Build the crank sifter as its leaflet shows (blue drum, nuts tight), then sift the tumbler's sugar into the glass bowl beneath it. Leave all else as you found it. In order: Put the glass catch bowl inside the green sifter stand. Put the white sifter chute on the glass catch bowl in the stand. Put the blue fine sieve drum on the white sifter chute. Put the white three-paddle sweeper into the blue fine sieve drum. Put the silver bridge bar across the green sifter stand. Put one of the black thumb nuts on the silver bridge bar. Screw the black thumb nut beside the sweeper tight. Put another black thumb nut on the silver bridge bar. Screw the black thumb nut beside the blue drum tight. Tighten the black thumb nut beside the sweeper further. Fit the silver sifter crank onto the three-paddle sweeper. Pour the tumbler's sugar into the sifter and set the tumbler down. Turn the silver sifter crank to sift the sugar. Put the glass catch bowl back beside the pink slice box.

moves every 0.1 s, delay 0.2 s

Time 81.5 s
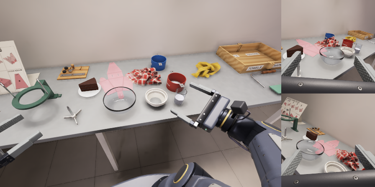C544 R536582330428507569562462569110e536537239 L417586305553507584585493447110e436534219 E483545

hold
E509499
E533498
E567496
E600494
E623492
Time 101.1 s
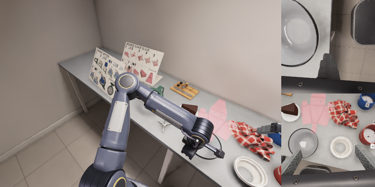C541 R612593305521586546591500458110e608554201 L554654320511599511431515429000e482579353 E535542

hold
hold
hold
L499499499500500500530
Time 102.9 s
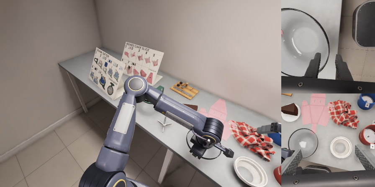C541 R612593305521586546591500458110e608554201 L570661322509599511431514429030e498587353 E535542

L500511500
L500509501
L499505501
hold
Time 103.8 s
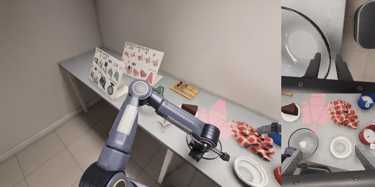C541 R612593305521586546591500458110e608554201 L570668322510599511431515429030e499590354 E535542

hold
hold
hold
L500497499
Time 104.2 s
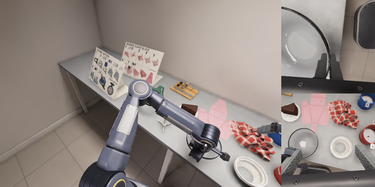C541 R612593305521586546591500458110e608554201 L570668322510599511432515428004e499590354 E535542

L500494499
L500490500
L499487501
L499486500
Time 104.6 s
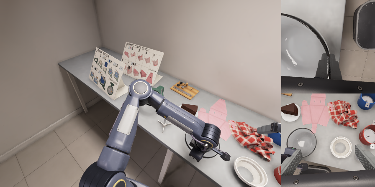C541 R612593305521586546591500458110e608554201 L570667322509599510432513428003e499589354 E535542

L499491500502501498500
hold
hold
hold
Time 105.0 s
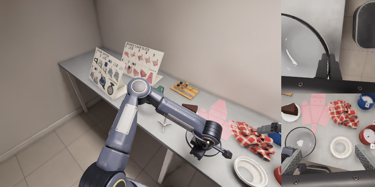C541 R612593305521586546591500458110e608554201 L570664322510599510431514429003e498587353 E535542

L491498497
L482498494e489499503
L475498493e484497504
L470498494e480494503
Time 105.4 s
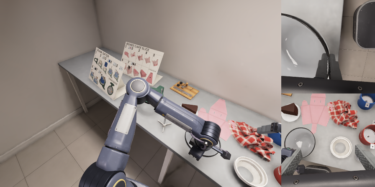C541 R612593305521586546591500458110e608554201 L567664321510599510431515429003e495587354 E535542

L465499495e474491503
L462499497
L459499500501499499500
L459499503
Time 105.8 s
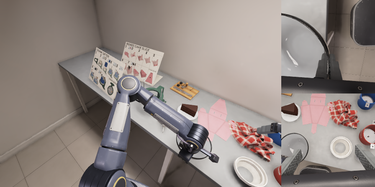C541 R612594305521586546591500458110e608554201 L553664319511599510431515429003e484584355 E535542

L459498505
L459498507e457494495
L460499510
L462500513
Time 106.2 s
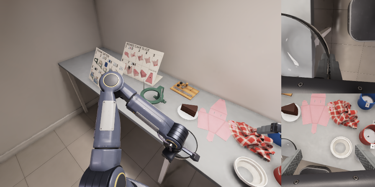C541 R612593305521586546591500458110e608554201 L535664321511599511432515429003e466580354 E535542

L463499516
L464499518e452494481
L464499520e453497478
L466499521
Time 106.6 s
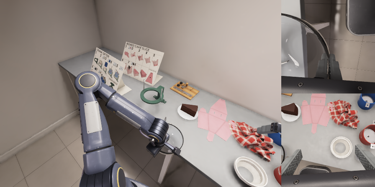C541 R612593305521586546591500458110e608554201 L519664328511599510432515429003e445577348 E535542

L468499523
L470499525
L471499529502499500500e470500476
L474498529e475504480
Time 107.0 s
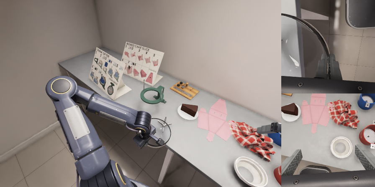C541 R612593305521586546591500458110e608554201 L505665338511599510432515429003e427576336 E535542

L475498532
L478499534
L482499535
L485499536
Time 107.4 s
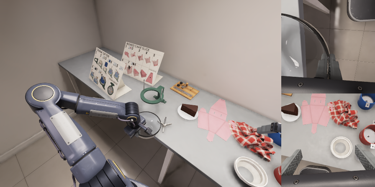C541 R612593305521586546591500458110e608554201 L494665352510599510432515428003e418578329 E535542

L490498538
L494498540
L500498539e506516515
L506498538
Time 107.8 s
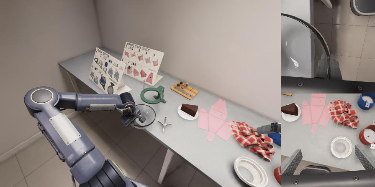C541 R612593305521586546591500458110e608554201 L489666369510599510432514428003e416582331 E535542

L511498537
L514498535
L515497527
L513497520
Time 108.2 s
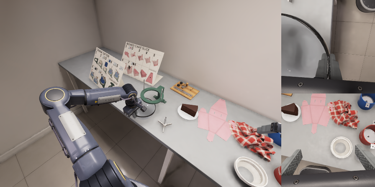C541 R612593305521586546591500458110e608554201 L493666385510599510432514428003e422588340 E535542

L510497513
L509497510
L508497507
L507498506
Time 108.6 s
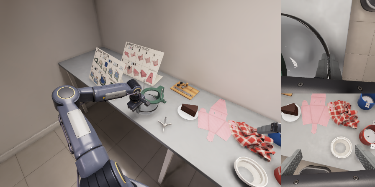C541 R612593305521586546591500458110e608554201 L498666392510599511432515428003e427591345 E535542

hold
L501497500
hold
hold
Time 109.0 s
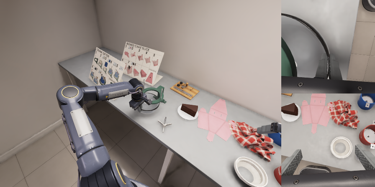C541 R612593305521586546591500458110e608554201 L499666394510599511432515428003e429592346 E535542

hold
hold
L501497499
L502497499
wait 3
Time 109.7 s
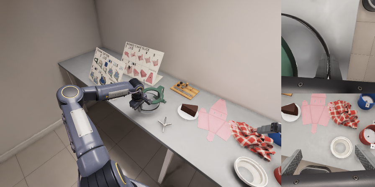C541 R612593305521586546591500458110e608554201 L500666394510599511432515428003e429591346 E535542

L500498498
L501500497
L503501496
L503501495501501499500
L503501496
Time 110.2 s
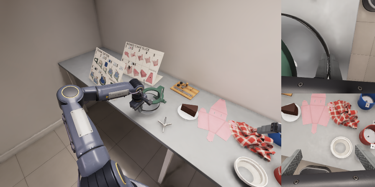C541 R612593305521586546591500458110e608554201 L500667393510599511432515428003e429592346 E535542

L501502497
L501503499e500506502
L500504499
L500498499
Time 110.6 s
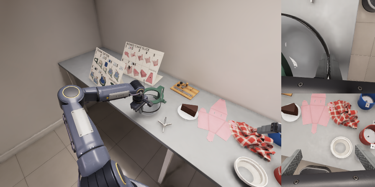C541 R612593305521586546591500458110e608554201 L501668392510599511431515429003e429593347 E535542

hold
hold
L500498499
hold
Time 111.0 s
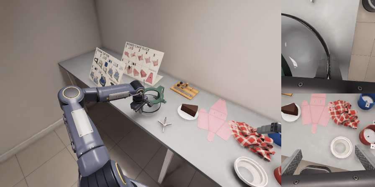C541 R612593305521586546591500458110e608554201 L501668392510599511431515429003e429593347 E535542

hold
L500498499501500499517
L500499499500500500500
hold
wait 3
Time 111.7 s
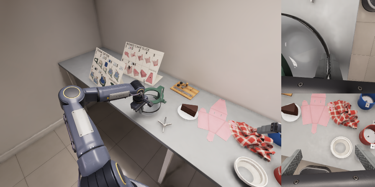C541 R612593305521586546591500458110e608554201 L501668392510599511431515429019e430593347 E535542

hold
L498487498
L496468496500500500506
L496455494499498499500
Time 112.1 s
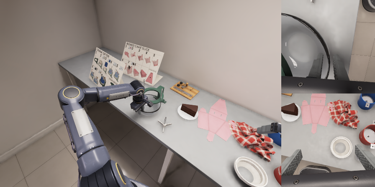C541 R612593305521586546591500458110e608554201 L501668392510599511431515429020e429592346 E535542

L497455495498496498518
L499457500496492496500
L503459505494489493518
L506461509493487492500
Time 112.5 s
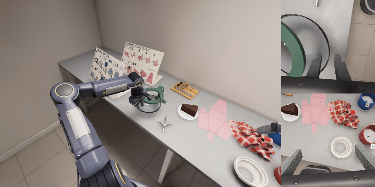C541 R612593305521586546591500458110e608554201 L500650391512599510435515426038e428582342 E535542

L508464513493487492512
L510464516493487492500
L510465518493487492507
L511466519493487492500
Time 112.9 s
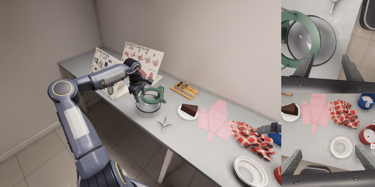C541 R612593305521586546591500458110e608554201 L503633396523597503452514413063e432580343 E535542

L511468520493487492500
L512468521493487492500
L512469521494487492500
L513469523494487492500
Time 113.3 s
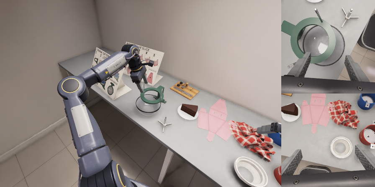C541 R612593305521586546591500458110e608554201 L507619405534594497472508404070e440580347 E535542

L513471524494487493500
L510478517496490495500
hold
L500497500500499499500
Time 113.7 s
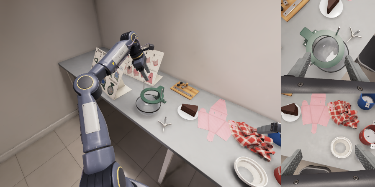C541 R612593305521586546591500458110e608554201 L513606415545589496491500400070e453581352 E535542

hold
hold
B503503506
B509512521
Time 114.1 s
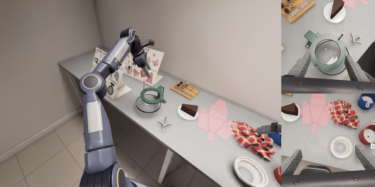C541 R612593305521586546591500458110e608554201 L513605416547588496493500400070e454581352 E535542

L498500501 B515522538
B518527547
B519527547
B515521536
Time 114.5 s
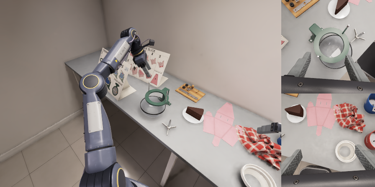C541 R612593305521586546591500458110e608554205 L513605416546589497493500400070e450581354 E535542

B507510518
hold
hold
hold
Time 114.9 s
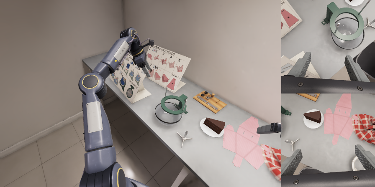C541 R612593304521587545591499458110e609554198 L514605415547588496493499400070e454580350 E535542

hold
hold
hold
hold
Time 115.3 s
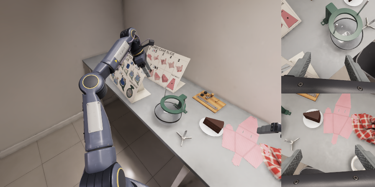C541 R612593305521587546591500458110e608554201 L513605416547588496493500400070e454581352 E535542

hold
hold
R505516485500496500482 L498491492500493500509
R510532472500493500464 L496484484500486499518
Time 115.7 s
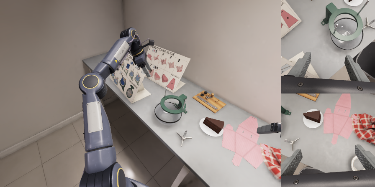C541 R612593305521586546591500458110e608554201 L513605416547588497493500400070e453581352 E535542

R512537465501492500500 L495483477501484499500
R511537466500492500460 L495487475501484499522
R511537467500492500460 L494490475500484499500
R511537467500491500460 L494492475500484499509
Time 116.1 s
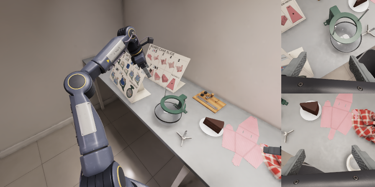C541 R617608292516586548595500469082e615568187 L512599408547588508515501401097e441573343 E535542

R512537467500491500500 L494493475500484499500
R512538466499492500500 L493493474500484499504
R511537467499492500500 L493494474500484499500
R510538467500492500500 L493495474500484499500
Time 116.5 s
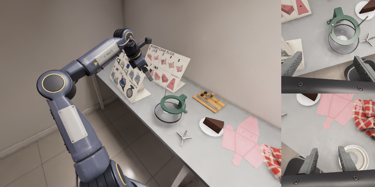C541 R622625278510586550598500481042e617587172 L509596398545587519539501408110e432563330 E535542

R511538467500492500500 L493495473500484499500e493479464
R510534469500492500500 L492495474500484500500e493485468
R505520481 L492496475500485500500e492490472
L493497476500486499500e491494477
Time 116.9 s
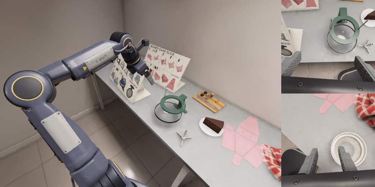C541 R627641265503586551600500494042e611605159 L506594387539587530561500420110e428554314 E535542

R500500500499500500500 L495498485500491500500e494498487
Le498500496
hold
hold
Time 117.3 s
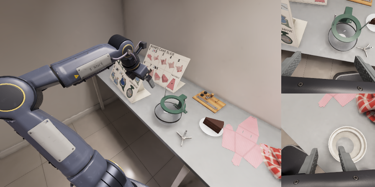C541 R628643263502586550600500495042e610606158 L505593380535587536571501430110e426552307 E535542

hold
hold
L498500500
L497501500
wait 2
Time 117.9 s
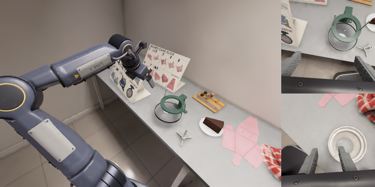C541 R628643263502586550600500495042e610606158 L504593380535587536571500429110e426553308 E535542

hold
R499516507500500500486
R500533514500500500480
R500539516
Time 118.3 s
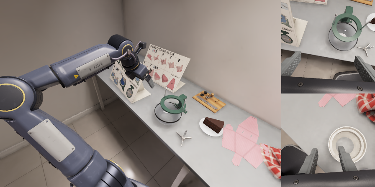C541 R628646264502587550600500495042e612607159 L504594380535587536571500429110e426553308 E535542

R500538513e512520510
R499530508 L499499499
R499523504
R499516501
